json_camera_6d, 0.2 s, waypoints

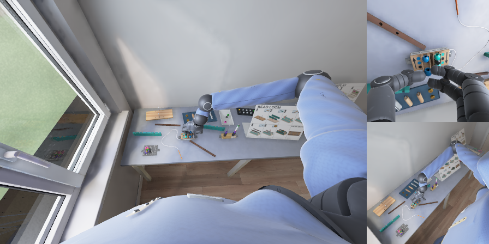R 56 73 921, -16 36 92, -98 -20 -9, 7, tips 0 -17 158, 15 15 161, -15 10 158. Camera 845, 0 -61 -79
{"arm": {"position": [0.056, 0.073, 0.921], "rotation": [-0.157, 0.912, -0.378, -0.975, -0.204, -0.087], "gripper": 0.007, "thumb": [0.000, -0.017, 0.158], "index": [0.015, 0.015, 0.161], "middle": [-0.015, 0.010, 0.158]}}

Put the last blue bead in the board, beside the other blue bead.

{"arm": {"position": [0.056, 0.077, 0.925], "rotation": [-0.157, 0.911, -0.381, -0.975, -0.205, -0.090], "gripper": 0.000, "thumb": [0.000, -0.013, 0.156], "index": [0.015, 0.008, 0.157], "middle": [-0.015, 0.011, 0.158]}}
